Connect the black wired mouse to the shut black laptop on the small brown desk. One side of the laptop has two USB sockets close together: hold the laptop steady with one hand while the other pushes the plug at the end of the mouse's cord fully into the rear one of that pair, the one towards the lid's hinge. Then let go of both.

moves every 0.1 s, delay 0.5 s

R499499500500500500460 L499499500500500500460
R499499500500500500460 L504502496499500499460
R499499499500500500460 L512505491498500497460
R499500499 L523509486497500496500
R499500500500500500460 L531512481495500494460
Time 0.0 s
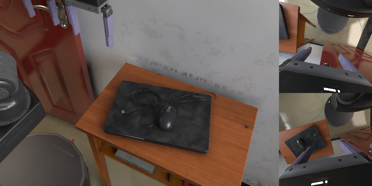C549 R467610399500600500412500547110e403537344 L411626452500600500412500547110e331539432

R499499500500500500460 L537514477494500492460
R499499500500500500460 L540515475493500492460
R499499499500500500460 L543516473493500492460
R499499500500500500462 L543517473493500491460
L543516473493500491460
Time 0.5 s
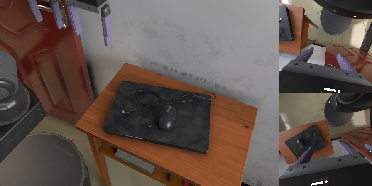C549 R467610399500600500412500547094e403537344 L419630447504600496412505547090e335540432

L543515474493500491460
L543516473493500491460
L542517474494499491500
R498500499 L541519475495500492500
L540520475495500493500
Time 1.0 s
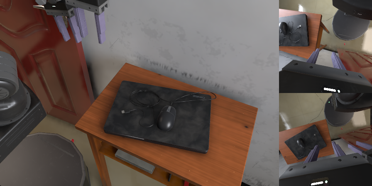C549 R467610399500600500412500547045e403537344 L444640432519596482415526545041e351547435

L536521477496500494500
L530520481497500496500
L523517486
L516513490
L508507494500500498500
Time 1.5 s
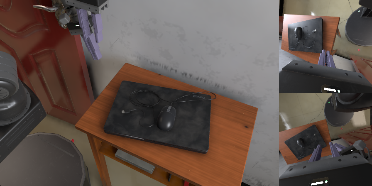C549 R467610399500600500412500547034e403537344 L468650418532591472419541541000e367558435

L502502498
hold
R499499500
L499499499
hold
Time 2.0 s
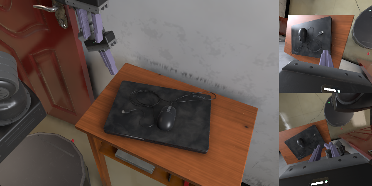C549 R467610399500600500412500547034e403537344 L479659411534589469420545540000e376567433

hold
L498498499
hold
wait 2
R499499499
R501501498500500499500
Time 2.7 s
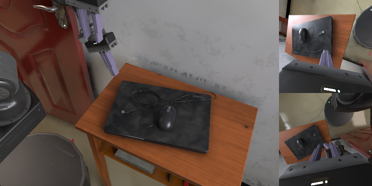C549 R467610399500600500412500547034e403537344 L479659411536588469421546540000e376567433

R505504495
R509507492499501498500e506501497
R513509490e509501495
R516513488499501497500e510501495
R519517485498501496500e512501495
R521520482497500496500e514502496
R524523480496500496500e516502496
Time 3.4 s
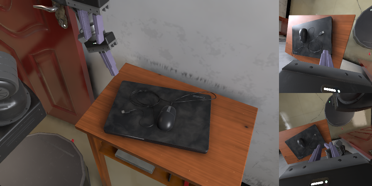C549 R469611398500600499412501547034e404537344 L479659411536588469421546540000e376567433

R525527478495499496500e518503497
R525530477495498495500e518503497
R524532476494497495500e519503498
R523535474493496495500e520503499
R522537474493494495500e520504501
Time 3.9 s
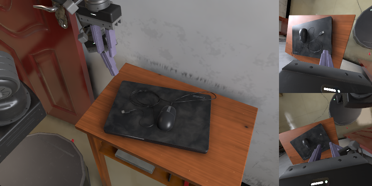C549 R480621390506600495413507548034e411538341 L479659411536588469421546540000e376567433

R520537475492492495500e520504503
R518537475492490495500e520504505
R515537476492488495500e519504507
R512536477492487495500e518504510
R509533478492485496500e516503512
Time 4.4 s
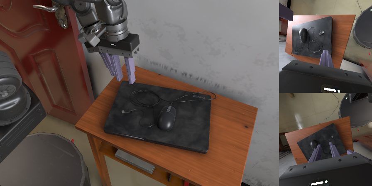C549 R494639376514598485411519542034e422539341 L479659411536588469421546540000e376567433

R505530480492484498500e515503513
R502528482492483499500e513503515
R500524485493480499500e510502517
R498521492491472501500e508500522
R499516509487457503500e506499530
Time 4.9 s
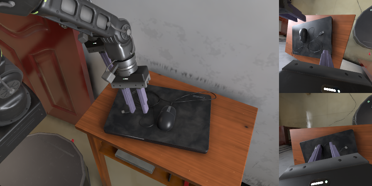C549 R503660363526593474407531519034e433541346 L479659411536588469421546540000e376567433

R503508531485445504500e501499534
R504502541486445504500e495498532
R503497542491453502500e491497526
R499494536496463502500e488496519
R494492528499471503500e486495513
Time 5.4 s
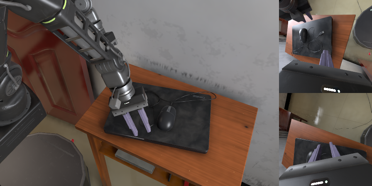C549 R505674357537589474409529471034e438542358 L479659411536588469421546540000e376567433

R491492522499476504500e485496510
R488492517498478504500e485496507
R486491512497480504500e485496506
R484491507496483504500e485496505
R485492503496486505500e486496503
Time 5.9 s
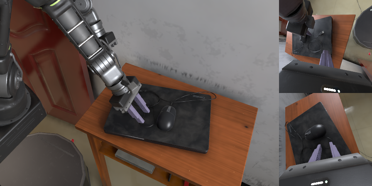C549 R506675377547588496466514407034e433540371 L479659411536588469421546540000e376567433

R486492500496487505500e488497502
R488492498496489504500e489497502
R489493497496491503500e490498501
R491495497497494502500e492499500
R493496497498496502500e494499500
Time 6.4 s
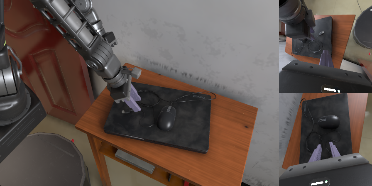C549 R499671384538592507502507400034e424538375 L479659411536588469421546540000e376567433

R495496497498497501500e497499501
Re499499501
hold
hold
hold
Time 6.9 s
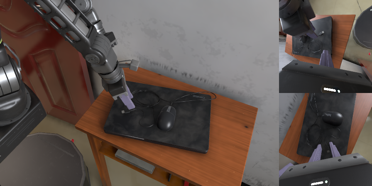C549 R494667383531595507519501402034e419537375 L479659411536588469421546540000e376567433

hold
R498498500
hold
hold
hold
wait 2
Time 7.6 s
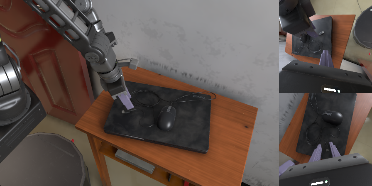C549 R493667383530595506520500402034e418537375 L479659411536588469421546540000e376567433

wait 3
R499509499
R500519499e522505497
R500523499e526506498
R500521500e525506496
R499515500e520505495
R499509500e512504497
R499504500e507502498
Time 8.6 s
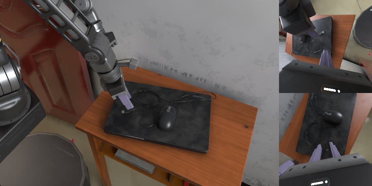C549 R493670383530595506520500402034e423538375 L479659411536588469421546540000e376567433

R499502500e504501499
Re502501500
hold
hold
R498500500500500500466
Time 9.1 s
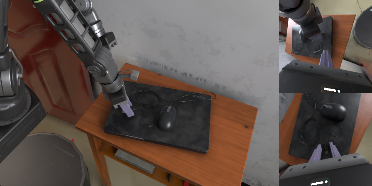C549 R493679383530595506520500402034e432540373 L479659411536588469421546540000e376567433

hold
hold
hold
hold
hold
R499500498
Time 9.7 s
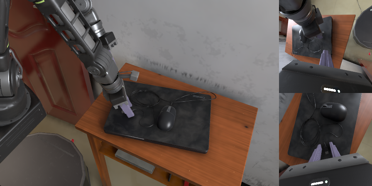C549 R493679383530595506520500402033e432540374 L479659411536588469421546540000e376567433

hold
hold
hold
R501489498e488498511 L499500499
R505476498500501500500e475496523 L500501499
R515464501500502500500e471498531 L501501499
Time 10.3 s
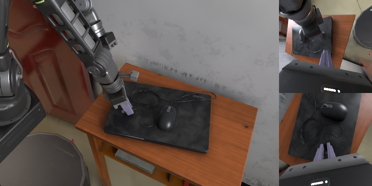C549 R493679383530595506520500402014e432540374 L479659411536588469421546540000e376567433

R526460501500504500500e478504533 L502502499
R541472500500506500500 L503504498
R555487500500508500500 L504505497
R561496500500509499500 L505507496
R562500500500509499500 L504508497
R562501500500508498500 L503507497
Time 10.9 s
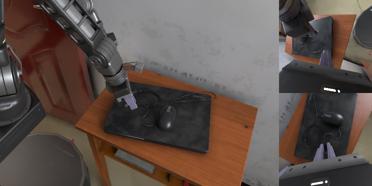C549 R498668383530595505518500402014e423539382 L480659410536588469421546540000e377567433

R561501501501508498500 L503508497
R561501501501509498500 L503509497
R562501501500509499500 L503508498
R562501501500508499500 L502509498
R560502501501508498500 L502509498
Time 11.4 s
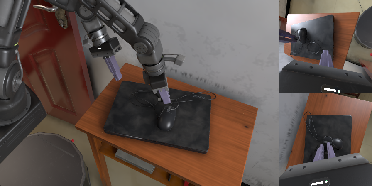C549 R533664383530595500501499400014e442553397 L483664409536588469421546540000e380572431

R549504501501507498500 L501507498
R538505501500505498500 L500506499
R534505501500504498500 L500504499
R528513501501504499500 L500505499
R518528500 L500508499
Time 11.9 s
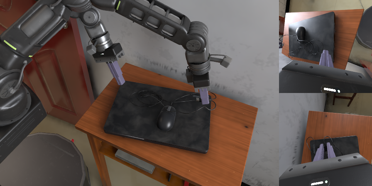C549 R563666384529596495487499401014e460573401 L485669408536588469421546540000e382575431

R508533500 L500510499
R500528502500500498500 L500510499
R494517502 L499509500
R490507502 L498509500
R491501501 L499509499
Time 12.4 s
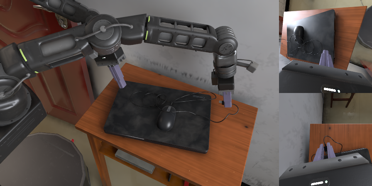C549 R583675384529596493477500403014e479603385 L486673407536588469421546540000e384578430

R494499500 L499507499
L499506500
L499507500
R499499500 L499508500
L499508500
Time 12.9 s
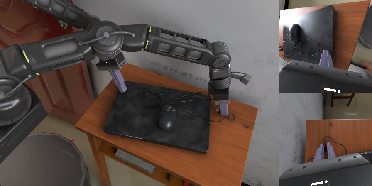C549 R581684385530595493477500403014e477603390 L486679407536588469421546540000e386581431

R499499500 L499509500
hold
hold
hold
R496499500
R493499501
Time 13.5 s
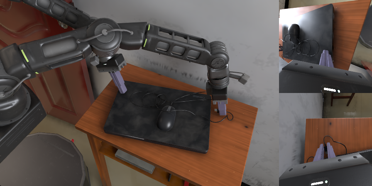C549 R581684385530595493477500403014e477603391 L486679407536588469421546540000e386582431

R493498502
R494499501
R495499501
R495499501
R494499501500500501500 L500509500
R494500501
R494501501 L500509499
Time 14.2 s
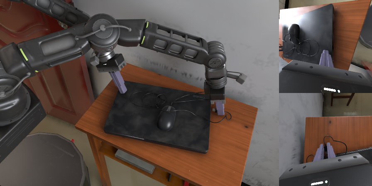C549 R579684385530595493477500403014e475601393 L486679407536588469421546540000e386582431

R492501502501500502500 L501509499
R490502503501500503500 L502509499
R488503504501500504500 L503509499
R487504504
R487504504501500505500
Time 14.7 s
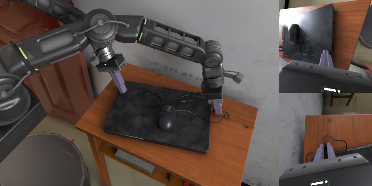C549 R577684386531595493477500403014e474598396 L486679407536588469421546540000e386582431

hold
hold
R492502502500500503500 L501509499
R497500500500500502500 L500509499
R501500499
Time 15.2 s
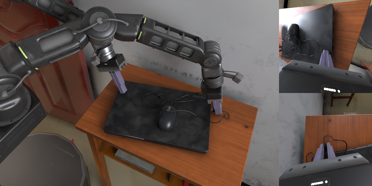C549 R577684386532595493477500403014e473597396 L486679407535589469420545540000e386582430

R505500498 L499509500
R506499498 L499509500
R504499499
hold
hold
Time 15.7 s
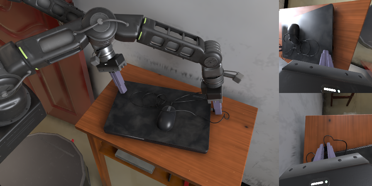C549 R577684386531595492477500403014e474598396 L486679407536588469421546540000e386582430

R500500499
hold
hold
hold
hold
